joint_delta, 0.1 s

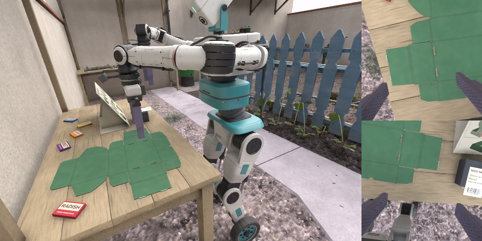R joints 124 49 -103 113 -66 93 -118, 393 -206 312, 1 0 -100, 0 -100 0, 128. L joints 97 35 -91 85 -86 93 -130, 526 188 220, 2 0 -100, 0 -100 0, 128. Torso joints 383. Base. Camera 572 837 510, -29 -87 -40, -93 35 -8

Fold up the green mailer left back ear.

R460448470491455432526481 L459494486452462447458460 B500500500
